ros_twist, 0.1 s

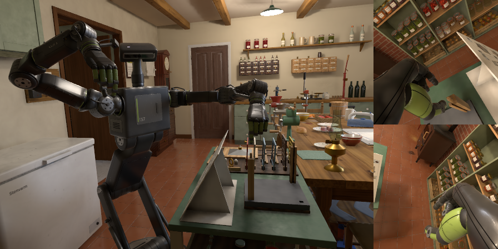R 376 -359 487, 0 0 -100, 100 0 0, 22, tips 15 21 124, 15 72 125, 6 43 74, -10 40 66, -21 39 60. L 624 86 283, -6 -7 -100, -55 84 -2, 21, tips 15 -22 124, 15 -72 125, 6 -43 74, -10 -40 66, -22 -39 60. Base. Camera 1118 -759 514, -70 70 -17, 71 70 -4

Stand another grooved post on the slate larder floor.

right_twist: {linear: {x: 0.011, y: 0.004, z: -0.002}, angular: {x: 0.00, y: 0.00, z: 0.00}}
right_gripper: {position: 0.022}
right_thumb: {thumb_x: 0.000, thumb_y: 0.000, thumb_z: 0.000}
right_index: {index_x: 0.000, index_y: 0.000, index_z: 0.000}
right_middle: {middle_x: 0.000, middle_y: 0.000, middle_z: 0.000}
right_ring: {ring_x: 0.000, ring_y: 0.000, ring_z: 0.000}
right_little: {little_x: 0.000, little_y: 0.000, little_z: 0.000}
left_twist: {linear: {x: 0.011, y: 0.004, z: -0.007}, angular: {x: 0.01, y: 0.03, z: -0.01}}
left_gripper: {position: 0.021}
left_thumb: {thumb_x: 0.000, thumb_y: 0.000, thumb_z: 0.000}
left_index: {index_x: 0.000, index_y: 0.000, index_z: 0.000}
left_middle: {middle_x: 0.000, middle_y: 0.000, middle_z: 0.000}
left_ring: {ring_x: 0.000, ring_y: 0.000, ring_z: 0.000}
left_little: {little_x: 0.000, little_y: 0.000, little_z: 0.000}
cmd_vel: {linear: {x: -0.041, y: -0.020}, angular: {z: 0.17}}
